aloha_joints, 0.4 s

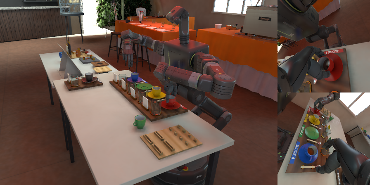R joints 112 97 -82 131 123 -75 -33, 301 -297 154, 0 0 -100, 36 93 0, 74, tips 14 2 124, 24 91 125, 6 92 126, -10 41 66, -21 39 59. L joints 95 63 -83 126 128 -91 -87, 279 208 77, 0 -1 -100, 87 49 0, 50, tips 15 -13 125, 24 -78 125, 6 -78 125, -10 -43 56, -22 -42 51. Torso joints 189. Base. Camera 976 1143 622, -42 -81 -40, -89 46 1
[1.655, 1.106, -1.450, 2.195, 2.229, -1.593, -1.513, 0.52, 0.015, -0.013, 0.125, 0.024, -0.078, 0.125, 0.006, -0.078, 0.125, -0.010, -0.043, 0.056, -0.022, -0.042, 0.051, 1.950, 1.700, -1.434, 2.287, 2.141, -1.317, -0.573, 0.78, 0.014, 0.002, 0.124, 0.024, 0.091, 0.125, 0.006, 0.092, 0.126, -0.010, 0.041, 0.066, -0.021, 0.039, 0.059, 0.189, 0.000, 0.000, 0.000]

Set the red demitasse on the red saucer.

[1.649, 1.105, -1.453, 2.195, 2.222, -1.589, -1.515, 0.36, 0.016, -0.025, 0.123, 0.023, -0.072, 0.125, 0.006, -0.071, 0.123, -0.010, -0.043, 0.055, -0.022, -0.042, 0.051, 1.950, 1.700, -1.434, 2.287, 2.141, -1.317, -0.573, 0.77, 0.015, 0.002, 0.124, 0.024, 0.091, 0.125, 0.006, 0.092, 0.126, -0.010, 0.041, 0.066, -0.021, 0.039, 0.059, 0.190, 0.000, 0.000, 0.000]
